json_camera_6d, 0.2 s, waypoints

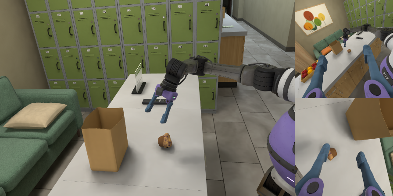R 36 69 969, -38 88 27, -68 -47 56, 76. L 453 -57 491, -66 -11 74, 74 -26 62, 100. Camera 656, -8 -90 -43
{"right": {"position": [0.036, 0.069, 0.969], "rotation": [-0.622, -0.033, -0.782, -0.683, -0.466, 0.562], "gripper": 0.076}, "left": {"position": [0.453, -0.057, 0.491], "rotation": [-0.126, -0.960, -0.249, 0.739, -0.258, 0.622], "gripper": 0.100}}

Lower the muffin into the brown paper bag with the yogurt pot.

{"right": {"position": [0.042, 0.074, 0.971], "rotation": [-0.519, 0.052, -0.853, -0.754, -0.499, 0.428], "gripper": 0.078}, "left": {"position": [0.453, -0.057, 0.491], "rotation": [-0.127, -0.960, -0.249, 0.739, -0.259, 0.622], "gripper": 0.100}}
